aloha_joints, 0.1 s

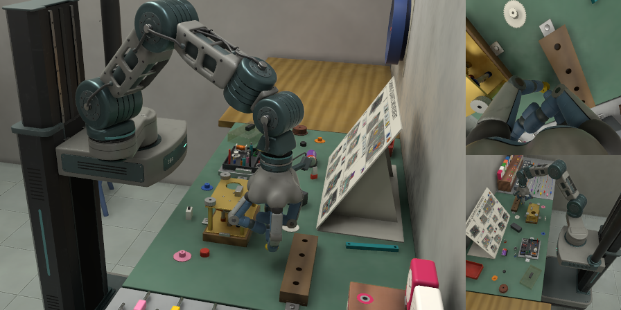R joints 79 -58 36 86 0 57 52, 506 -327 51, 0 0 -100, 29 -96 0, 8, tips 0 -13 157, -23 0 98, 0 14 157, -21 0 124. Torso joints 535. Base. Camera 650 -1205 617, -23 89 -40, 97 26 2
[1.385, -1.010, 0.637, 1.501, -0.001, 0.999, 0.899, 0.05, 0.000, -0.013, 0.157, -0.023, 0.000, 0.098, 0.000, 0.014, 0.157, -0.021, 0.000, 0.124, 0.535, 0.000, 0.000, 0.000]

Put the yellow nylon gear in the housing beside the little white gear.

[1.400, -1.127, 0.530, 1.580, 0.000, 1.036, 0.931, 0.00, 0.000, -0.011, 0.156, -0.023, 0.000, 0.098, 0.000, 0.011, 0.156, -0.021, 0.000, 0.124, 0.534, 0.000, 0.000, 0.000]
